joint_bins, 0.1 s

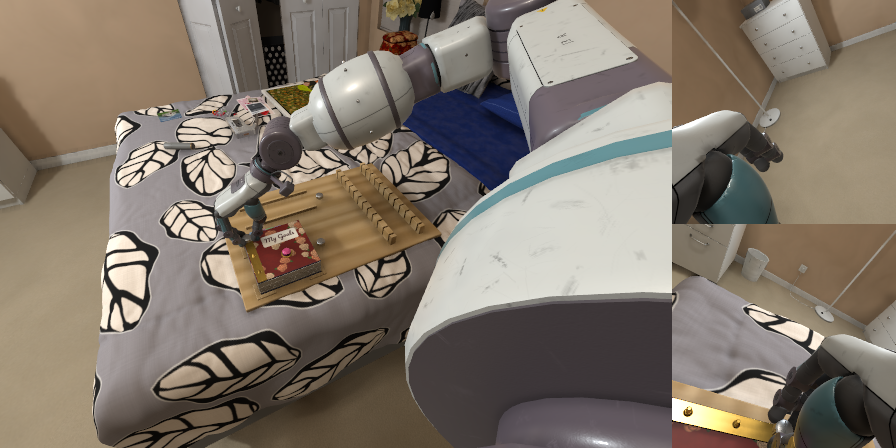R joints -25 103 33 114 91 -28 -9, 629 -387 772, -1 -1 -100, 77 64 -2, 11, tips 22 42 153, 34 72 154, 9 74 154. L joints 91 44 -23 104 49 -104 27, 788 338 1074, 0 0 -100, -100 0 0, 119, tips 22 14 152, 30 -130 154, 6 -130 154. Torso joints 346. Base. Head -60 45. Camera 202 -70 1298, 35 -61 -71, -87 -50 0

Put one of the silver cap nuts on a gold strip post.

127 127 130 133 100 122 169 0 128 128 128 128 128 128 128 128 128 128 128 128 128 128 128 128 255 128 128 128 128 128 128 128 128 128 128 128 128 128 128 128
